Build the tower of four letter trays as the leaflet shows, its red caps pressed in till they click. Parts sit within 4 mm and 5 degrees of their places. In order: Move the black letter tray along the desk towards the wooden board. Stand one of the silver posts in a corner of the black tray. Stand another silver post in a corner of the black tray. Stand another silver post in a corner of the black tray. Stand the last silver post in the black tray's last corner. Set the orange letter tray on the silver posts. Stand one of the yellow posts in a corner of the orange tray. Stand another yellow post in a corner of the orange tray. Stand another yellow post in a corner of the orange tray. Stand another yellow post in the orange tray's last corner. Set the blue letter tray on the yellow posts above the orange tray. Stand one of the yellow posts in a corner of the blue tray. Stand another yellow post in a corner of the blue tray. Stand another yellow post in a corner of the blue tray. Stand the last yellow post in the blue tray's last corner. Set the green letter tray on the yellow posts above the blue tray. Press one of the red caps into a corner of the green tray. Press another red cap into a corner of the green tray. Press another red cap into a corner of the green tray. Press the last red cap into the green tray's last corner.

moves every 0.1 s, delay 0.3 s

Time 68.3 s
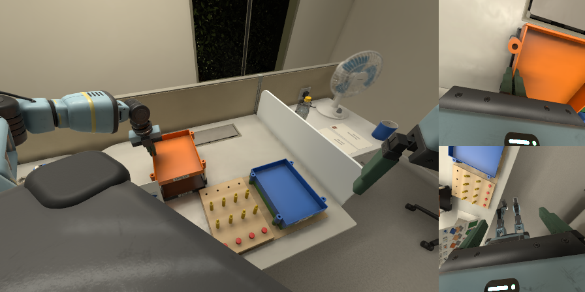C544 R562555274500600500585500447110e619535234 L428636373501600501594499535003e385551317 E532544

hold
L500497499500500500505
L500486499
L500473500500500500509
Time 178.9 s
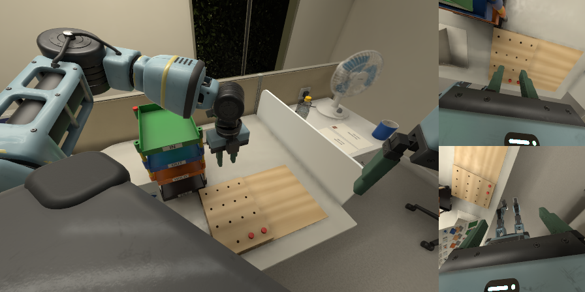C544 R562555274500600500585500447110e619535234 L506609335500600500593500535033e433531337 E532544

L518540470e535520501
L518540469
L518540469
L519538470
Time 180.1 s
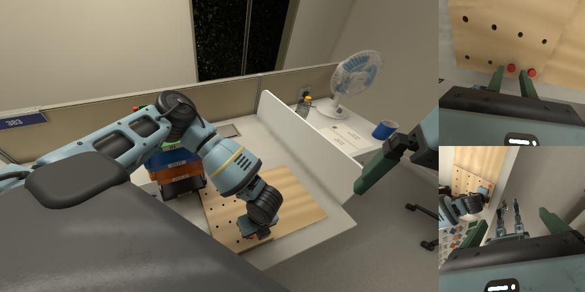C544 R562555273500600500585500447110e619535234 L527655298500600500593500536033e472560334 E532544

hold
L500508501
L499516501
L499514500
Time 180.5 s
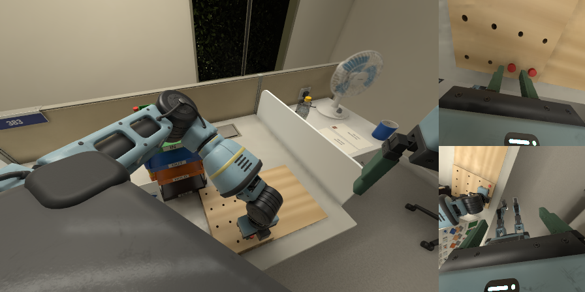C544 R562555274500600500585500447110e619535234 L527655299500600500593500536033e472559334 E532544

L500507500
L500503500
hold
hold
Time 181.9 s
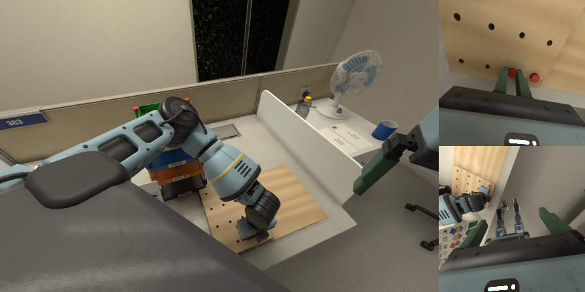C544 R562555274500600500585500447110e619535234 L526660299500600500594500535017e472563333 E532544

L480460519e471467511
L474460525e462468511
L471462528e456471509
L469464529e454474505
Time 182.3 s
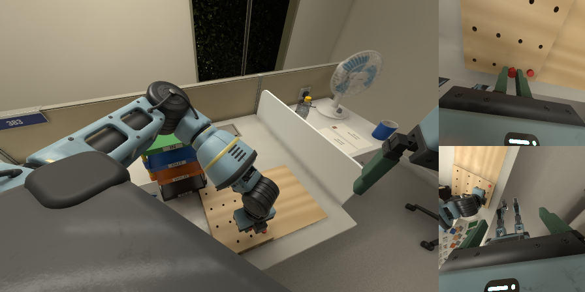C544 R562555274500600500585500447110e619535234 L523647302501600500593499536017e467555336 E532544

L468464528e452475501
L466465526e451478497
L464464524e450481493
L463463521500500501500e449483490
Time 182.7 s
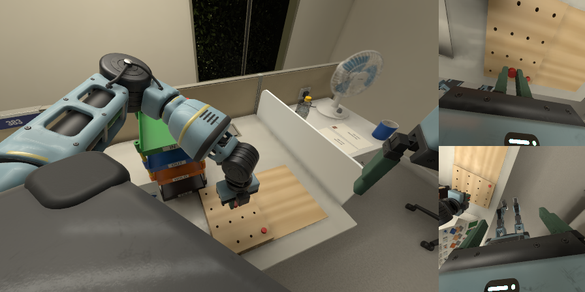C544 R562554273500600500585500447110e619535234 L510630314501600500593499535017e449542339 E532544

L461464518e448488487
L461464517e449490483
L461463517
L460463517
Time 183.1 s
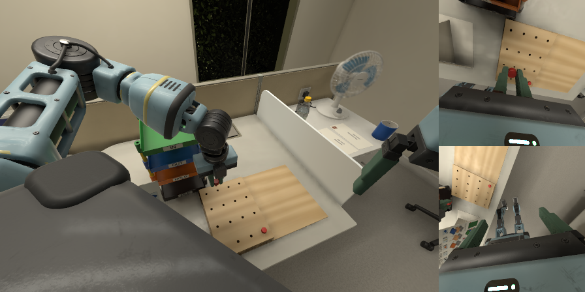C544 R562555274500600500585500447110e619535234 L494614324501600500594499535017e426533337 E532544

L459466515499500501500
L460464516
L458466516
L455470514
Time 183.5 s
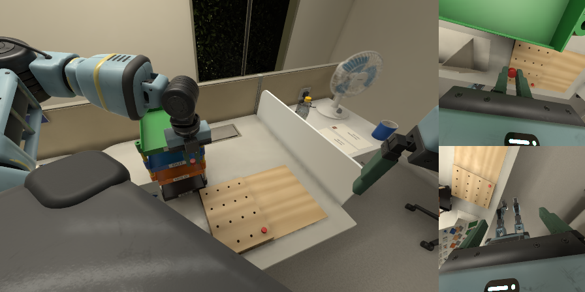C544 R562555274500600500585500447110e619535234 L480601331501600500594499535017e404531328 E532544

L451475513500499501500
L449481511
L451487509
L459493507
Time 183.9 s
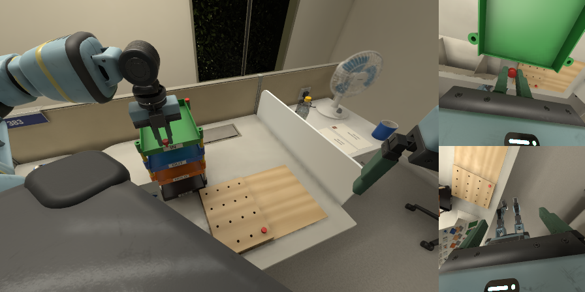C544 R562555274500600500585500447110e619535234 L458585338501600500594499535017e387536317 E532544

L473496504500500501500
L488498502
hold
hold
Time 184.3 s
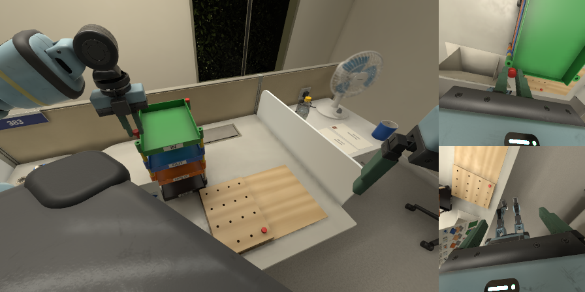C544 R562555274500600500585500447110e619535234 L439580341501600500594499535017e376546306 E532544

hold
L502510500
L503519499
L503522499
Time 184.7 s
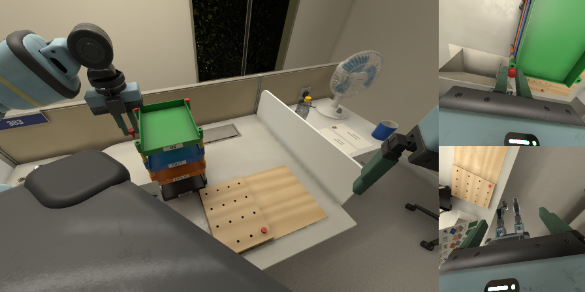C544 R562555274500600500585500447110e619535234 L438580342500600500594500535017e375547304 E532544

L501520500
L500519500
L500517500
L499517501
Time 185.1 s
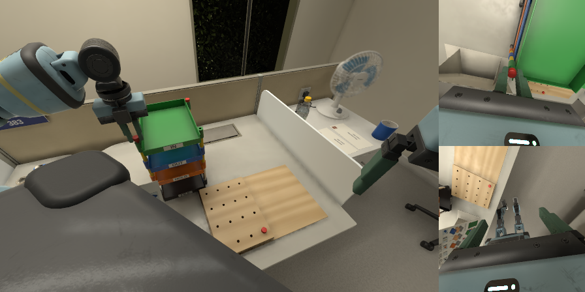C544 R562555274500600500585500447110e619535234 L439587341500600500594500535017e374548304 E532544

hold
hold
L499517501
L499516501
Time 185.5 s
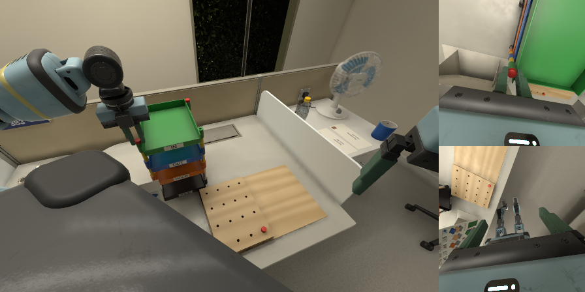C544 R562555274500600500585500447110e619535235 L439589342500600501594499535017e374549304 E532544

L499509501
L499503501
L500501501
L500501501500500500514
hold
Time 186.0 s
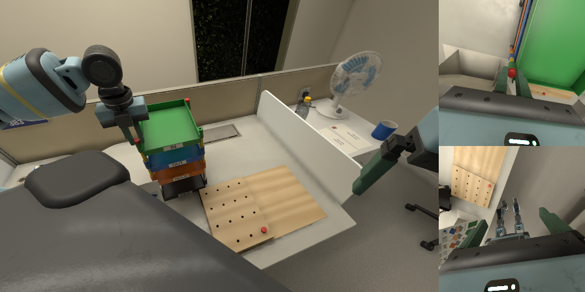C544 R562555274500600500585500447110e619535235 L438589342500600501594500535017e374549304 E532544

hold
hold
L501500501500500500503
L505491500
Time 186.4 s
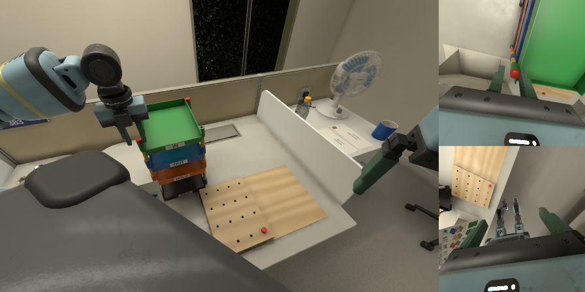C544 R562555274500600500585500447110e619535235 L439588341500600500594500535030e374549303 E532544

L513482498
L530485496
L547497494
L554509493e531472532
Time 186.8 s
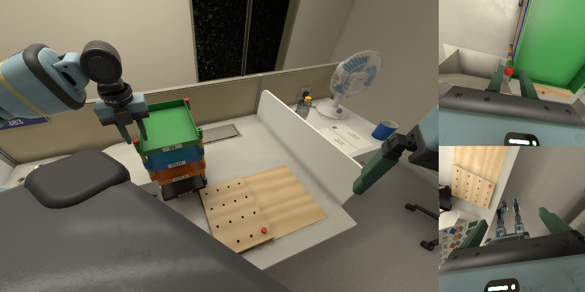C544 R562555274500600500585500447110e619535234 L440586341500600500594500535033e374548304 E532544

L553517492e534472530
L550524490e538478528
L547530488e540486527
L545531487e542491525
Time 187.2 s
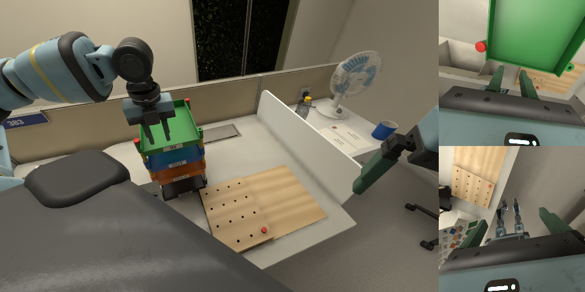C544 R562555274500600500585500447110e619535234 L460586339500600500594500535033e385539315 E532544

L543534487e543494523
L542537487e546499522
L542538487
L541538486
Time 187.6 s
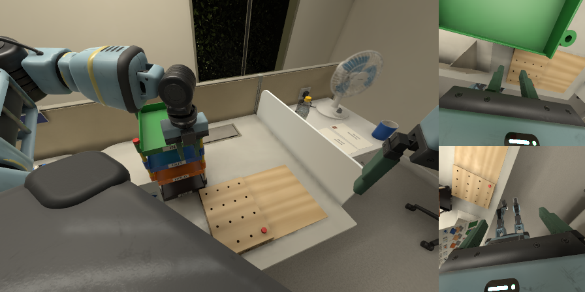C544 R562555274500600500585500447110e619535234 L480598333499600500594501535033e402531327 E532544

L541535486501500499500
L540538485
L540538484e552517507
L538538482e551518503
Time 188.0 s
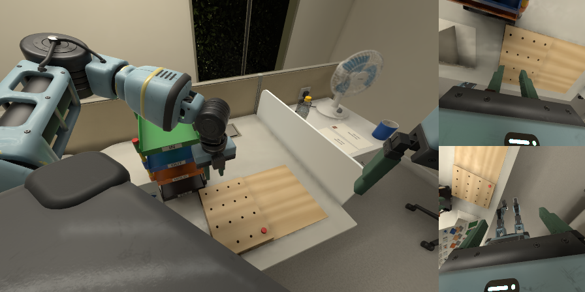C544 R562554273500600500585500447110e619535234 L495612327499600499594501535033e423532336 E532544

L537537480e549522499
L536537478e547525496
L536537477e546527492
L535537476e544529489
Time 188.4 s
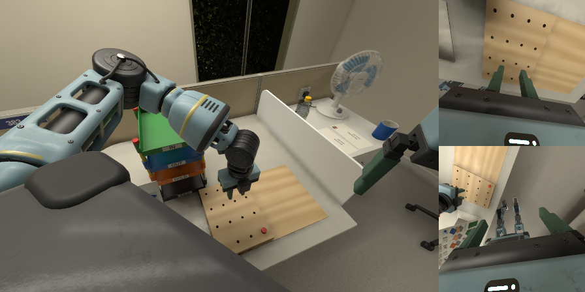C544 R562554273500600500585500447110e619535234 L514631319499600500593501536033e447539339 E532544

L535535477e541528486
L529531480e534525485
L522523485
L513512492
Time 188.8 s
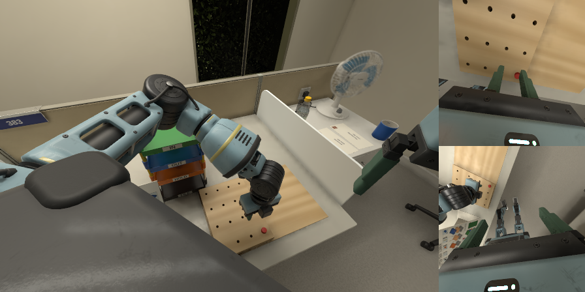C544 R562555273500600500585500447110e619535234 L530647309499600500593501536033e467551336 E532544

L504504497500500499500
hold
hold
L499510500
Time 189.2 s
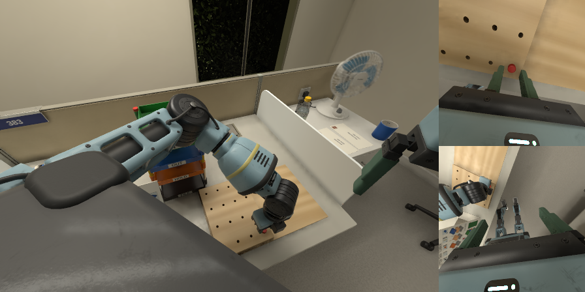C544 R562555274500600500585500447110e619535234 L538655303499600500593501536033e479560331 E532544

L499518499
L499516499
L500507500
hold
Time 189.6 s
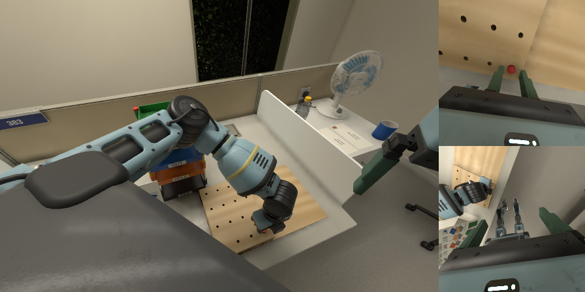C544 R562555274500600500585500447110e619535234 L538658303500600500593500536033e479561330 E532544

L500501500
L500501500500500500467
hold
hold
hold
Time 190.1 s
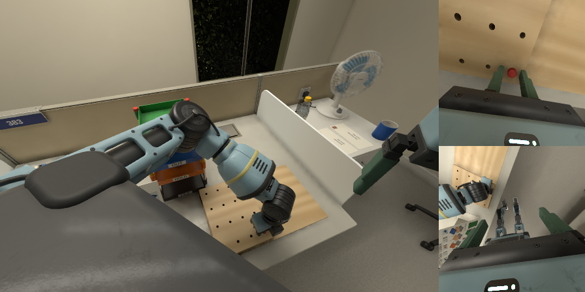C544 R562555274500600500585500447110e619535234 L538661303500600500593500536033e479564330 E532544

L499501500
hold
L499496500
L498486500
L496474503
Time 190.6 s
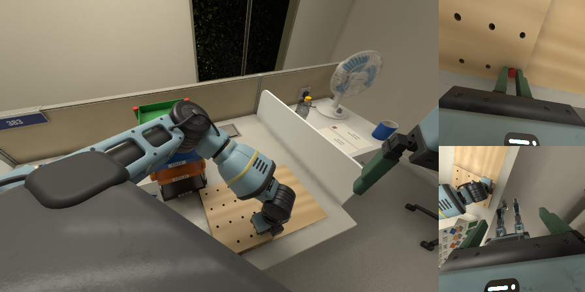C544 R562555274500600500585500447110e619535234 L538661303500600500593500536017e479564330 E532544

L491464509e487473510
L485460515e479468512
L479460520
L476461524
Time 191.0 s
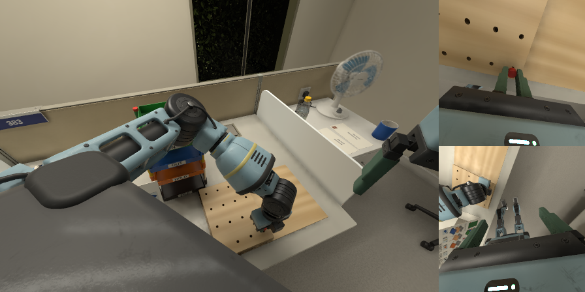C544 R562555274500600500585500447110e619535234 L537653304500600500593500536017e477560331 E532544

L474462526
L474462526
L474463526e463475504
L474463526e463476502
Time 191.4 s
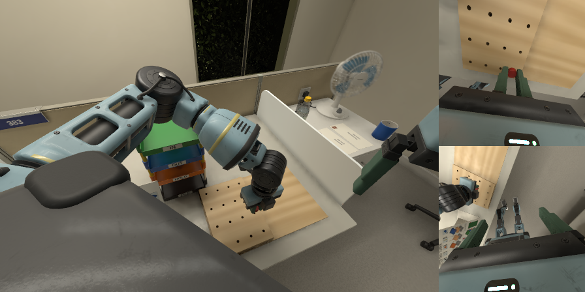C544 R562555274500600500585500447110e619535234 L528635313501600500593499536017e465547337 E532544

L473463526e464480499
L473463526
L474462526
L473464526
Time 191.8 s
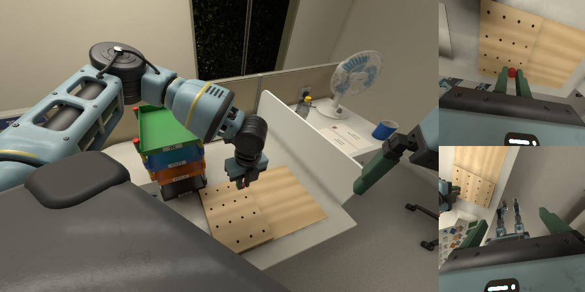C544 R562555274500600500585500447110e619535234 L516619325501600500593500536017e448536339 E532544

L474463526500500501500
L473464526e472488492
L472465527e473489491
L471466528e474493491
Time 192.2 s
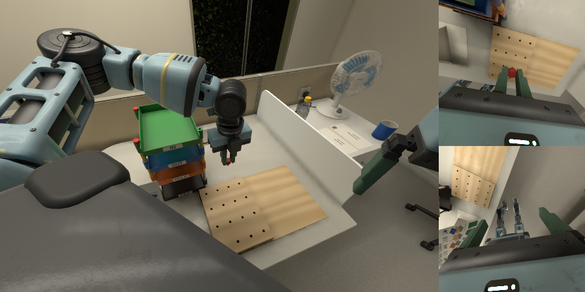C544 R562555274500600500585500447110e619535234 L505602337501600500594499535017e431530337 E532544

L471467530e476495491
L473474527e480497492
L477479523e486498494
L485488515e493499497
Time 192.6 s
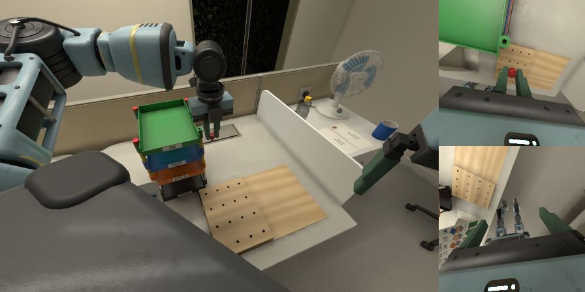C544 R562554273500600500585500447110e619535234 L492587348500600500594500535017e419526333 E532544

L493496507
hold
hold
hold
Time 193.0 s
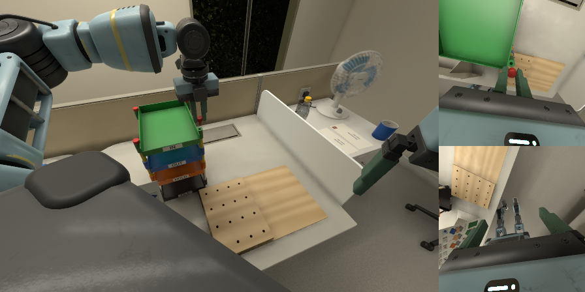C544 R562555274500600500585500447110e619535234 L484580357500600500594500535017e412525330 E532544

hold
hold
L501501500
hold
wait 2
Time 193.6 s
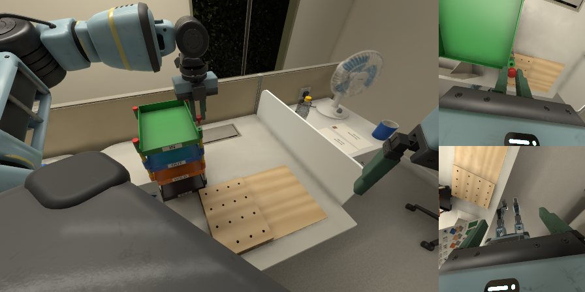C544 R562554273500600500585500447110e619535234 L484579357500600501594500535017e412525330 E532544

L499510500499500500500
L498519501498500500500
L498522501
L499519500
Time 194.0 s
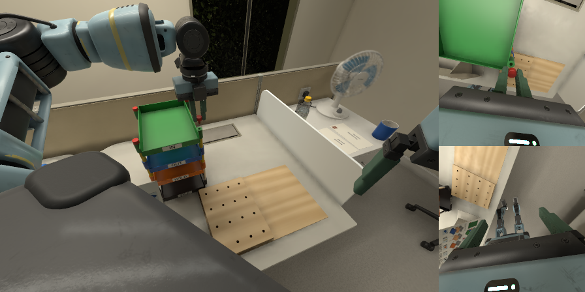C544 R562554273500600500585500447110e619535234 L484579357500600501594500535017e412525330 E532544

L500518500
L500517500
L499517500
hold
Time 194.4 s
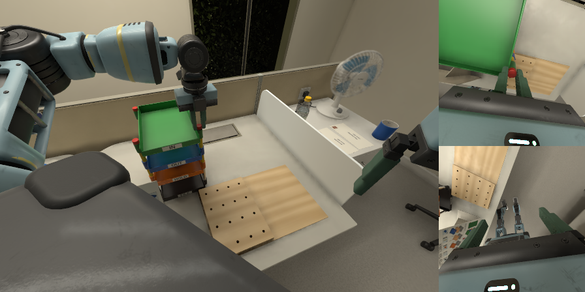C544 R562554273500600500585500447110e619535234 L483588357500600499594500535017e411528331 E532544

hold
hold
L499509500e500500500
L499503500e500496499
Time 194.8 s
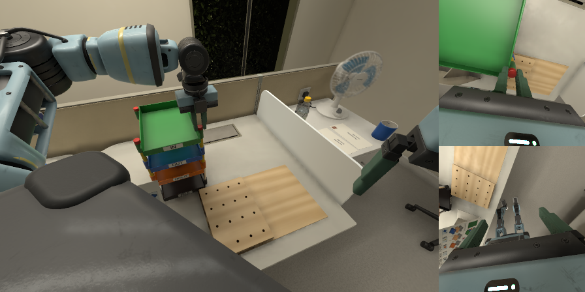C544 R562555274500600500585500447110e619535235 L484589358501600500594499535017e412529332 E532544

L499501501
L499501500499500500514
hold
hold
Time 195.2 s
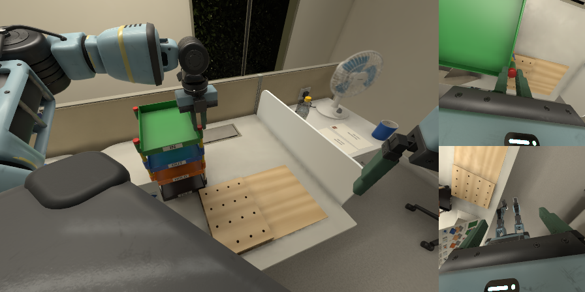C544 R562555273500600500585500447110e619535234 L483588357500600499594500535017e412528331 E532544

hold
L500499500
L500491499
L499482496500500500503
L495475486
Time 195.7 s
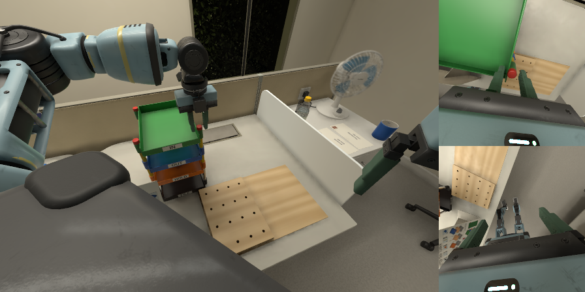C544 R562554273500600500585500447110e619535234 L483589357500600499594500535031e411528331 E532544

L490473476
L487475469
L487480467500500500500
L489485471e486497490
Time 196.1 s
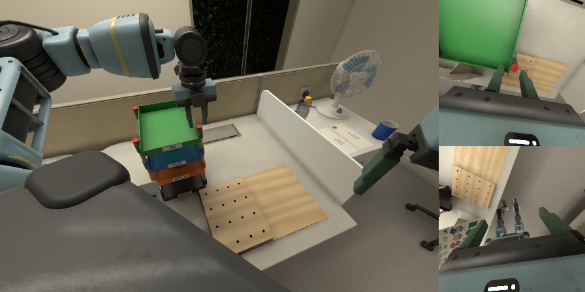C544 R562554273500600500585500447110e619535234 L483583356500600499594500535034e410526330 E532544

L491490478e488496491
L495495488e495498496
hold
hold
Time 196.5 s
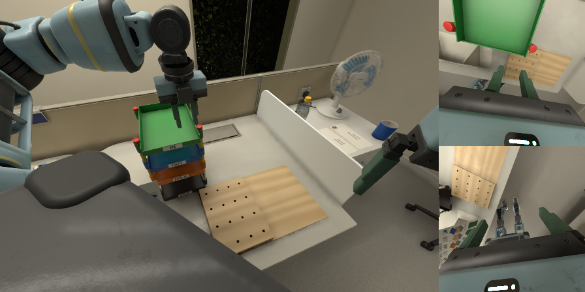C544 R562555274500600500585500447110e619535234 L478573343501600499594500535034e402525326 E532544

hold
hold
hold
hold
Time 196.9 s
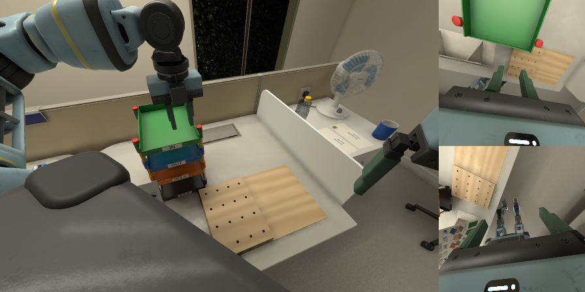C544 R562554273500600500585500447110e619535234 L476571338501600499594500535034e400524324 E532544

hold
hold
hold
hold
